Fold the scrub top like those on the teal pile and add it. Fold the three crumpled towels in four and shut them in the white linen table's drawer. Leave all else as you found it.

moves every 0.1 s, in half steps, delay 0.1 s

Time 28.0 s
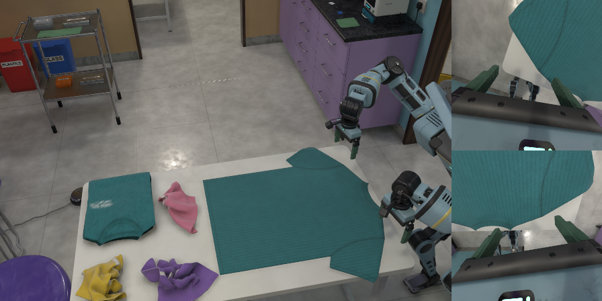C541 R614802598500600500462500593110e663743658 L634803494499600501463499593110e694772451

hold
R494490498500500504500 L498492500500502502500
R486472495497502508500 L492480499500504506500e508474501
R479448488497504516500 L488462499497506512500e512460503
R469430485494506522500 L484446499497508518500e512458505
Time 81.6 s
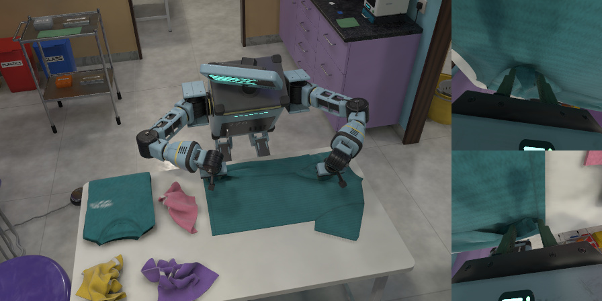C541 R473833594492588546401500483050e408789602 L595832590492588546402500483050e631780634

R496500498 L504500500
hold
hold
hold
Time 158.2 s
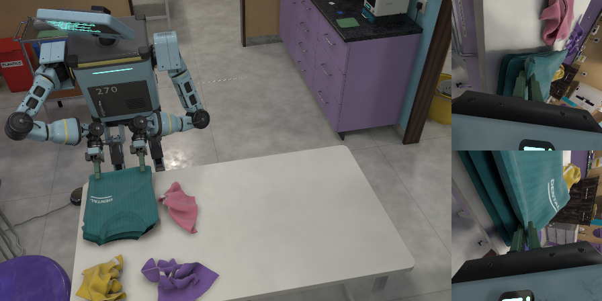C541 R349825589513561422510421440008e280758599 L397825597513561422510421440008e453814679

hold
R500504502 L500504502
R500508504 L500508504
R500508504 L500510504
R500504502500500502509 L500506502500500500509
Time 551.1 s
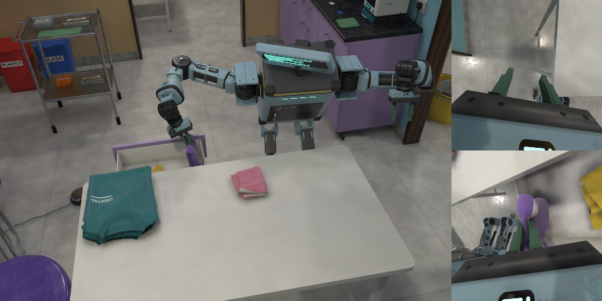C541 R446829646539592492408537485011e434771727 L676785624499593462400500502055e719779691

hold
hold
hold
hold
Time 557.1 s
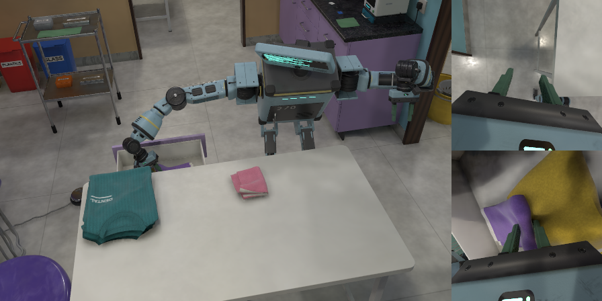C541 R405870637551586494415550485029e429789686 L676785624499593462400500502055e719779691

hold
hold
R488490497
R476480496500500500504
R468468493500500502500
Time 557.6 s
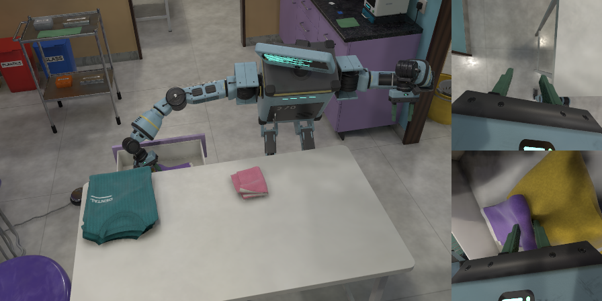C541 R404869637551586494415550485029e429790685 L677785624499593462400500502055e719779691

R468456493500500506500
R480444496499500510500
R494438498499500514500
R508436499501500516500
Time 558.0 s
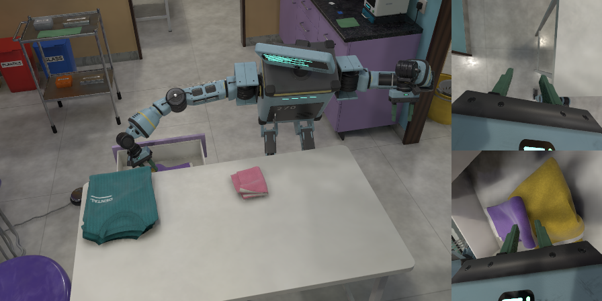C541 R398860635548588494413546485033e429789685 L676785624499593462400500502055e719779691

R516438497503500516506
R522440496505498516500e498486554
R526440496507498517504e500494544
R528440496507498517500
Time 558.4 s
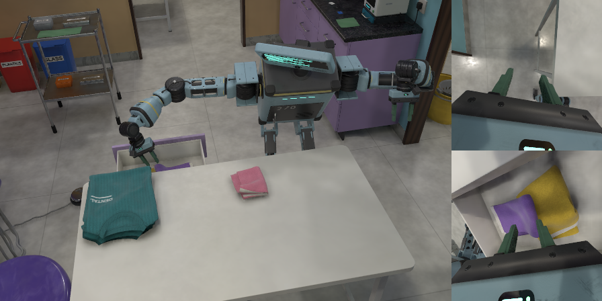C541 R400848635537593495408536485039e428783698 L676785624499593462400500502055e719779691

R528440496507496517504
R528442498507496517500
R528442498509496517500
R534446505513496517500
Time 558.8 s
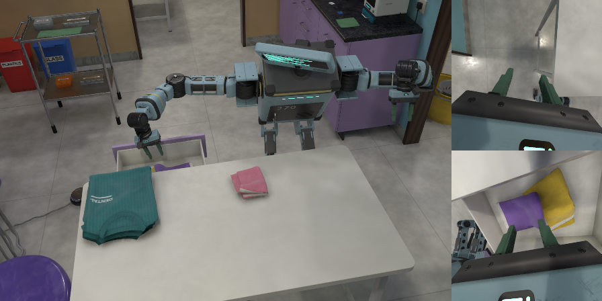C541 R407833635523597500404523484046e428782704 L677785624499593462400500502055e719779691

R541452511517498515504
R545456518521498516500
R545460520523498516500
R537468515519498514500
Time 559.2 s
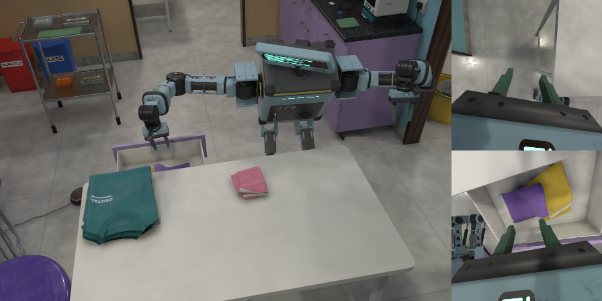C541 R415822637510599511402511484050e428780705 L676785624499593462400500502055e719779691

R527476510513498509500
R523480510511498507500e501490492
R523480510511498507503e502472496
R523480510513500507500e503464492
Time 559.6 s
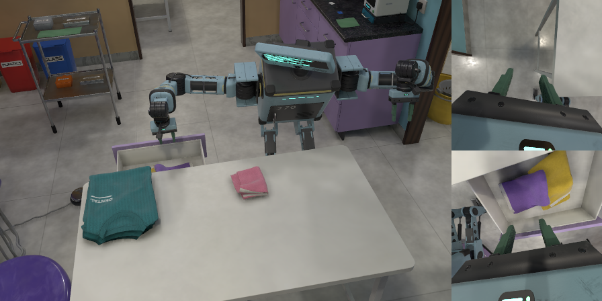C541 R421817640500598522401504484050e428779703 L676785624499593462400500502055e719779691

R523478510511500507500e504458494
R516486505508498505500e504468496
R508494503
hold
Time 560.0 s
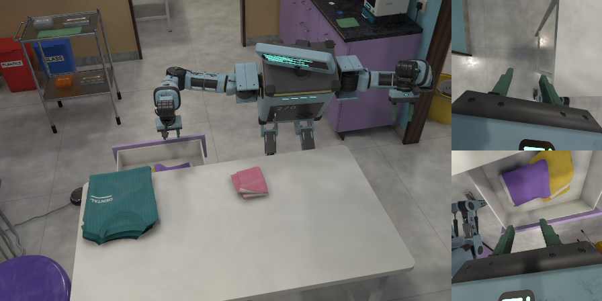C541 R426813642495595529401500484053e429771702 L676785624499593462400500502055e719779691

hold
hold
hold
R515498487496500502500
R536498475490500501500e501492490
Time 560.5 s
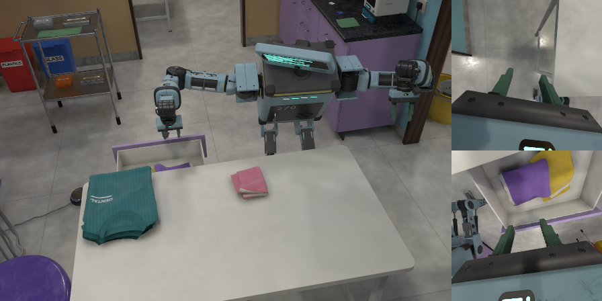C541 R426813642495595530401500483053e429771702 L677785624499593462400500502055e719779691

R560498459484500501500e503480490
R574496448478500502500e503478484
R581494442476498502500e502486478
R583494442476498502500e502490472
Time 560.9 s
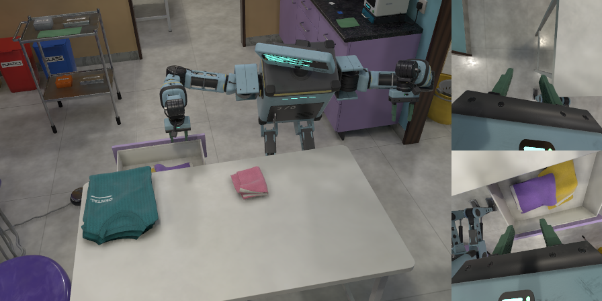C541 R437812635494598520401497483053e430768700 L677785624499593462400500502055e719779691

R579496444476500500500e503492468
R577496446478500500500e503492466
R568494451480498500500e503496464
R560496459482498501500e503502466
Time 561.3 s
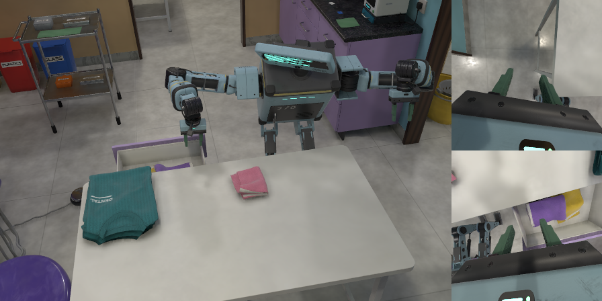C541 R452811625493600505402494483053e430767693 L677785624499593462400500502055e719779691

R553496462484500501500
R559498461486500501500
R574500458490498503500
R586504457490498503500
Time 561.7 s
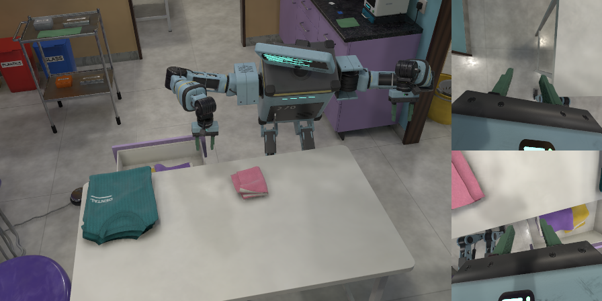C541 R467810616492599492402490484053e433760686 L676785624499593462400500502055e719779691

R590506457490498503500
R590506457492498503500
R588506457492498505500
R588506457490498505500
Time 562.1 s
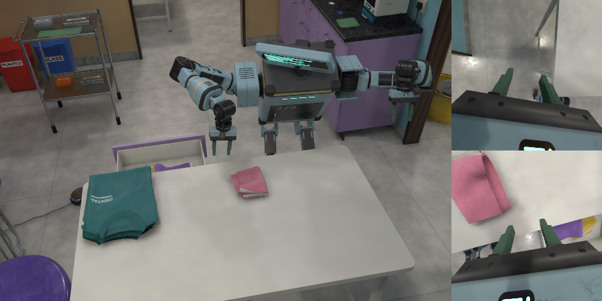C541 R486812607488598486402486483053e444742673 L676785624499593462400500502055e719779691

R588506457490498503500
R588506457492500503500e560486427
R588506457492500503500e548514422
R587510461494498504500e545528419
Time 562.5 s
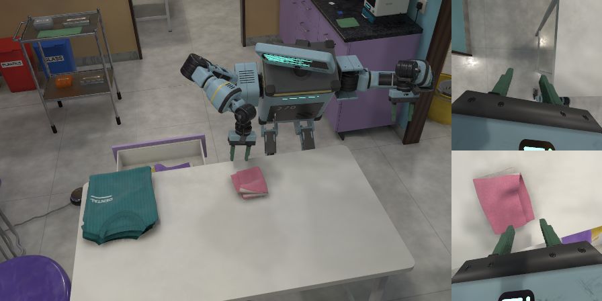C541 R505813599485597480403481483053e459734658 L677785624499593462400500502055e719779691

R591512467496498504500e549534420
R580514476e544536431
R561512485498500502500e534530451
R537506491e522518472
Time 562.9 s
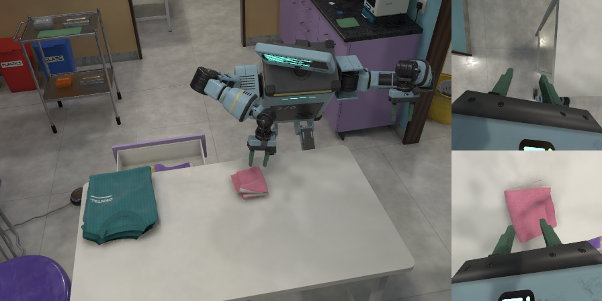C541 R524816592482596477404478483053e469741642 L677785624499593462400500502055e719779691

hold
hold
hold
hold
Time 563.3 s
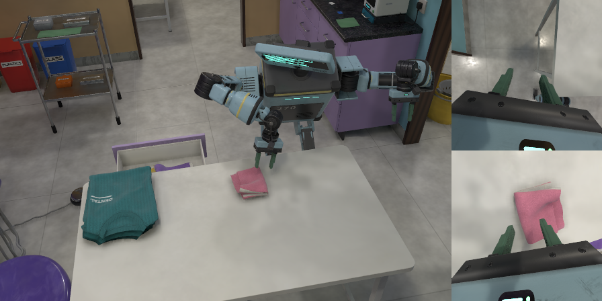C541 R528816591482595476404477484053e472743638 L677785624499593462400500502055e719780690

R498510498
R498520498e495520490
R496532498e485538485
R494540498e483548483
